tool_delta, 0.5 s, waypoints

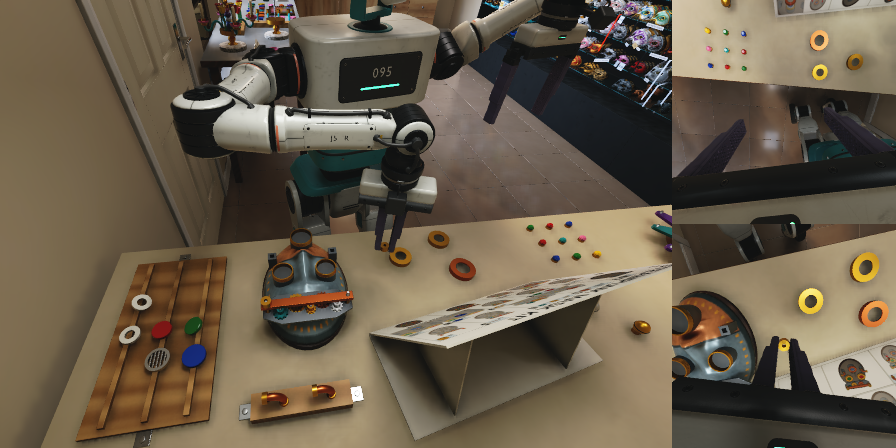R 121 488 439, 0 100 0, 98 0 -18, 17. L 404 296 661, 0 100 0, -93 0 -38, 128. Base. Camera 610, 3 70 71, 100 -4 0

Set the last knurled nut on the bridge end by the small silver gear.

R411459475500500409495 L500500500 B500500500
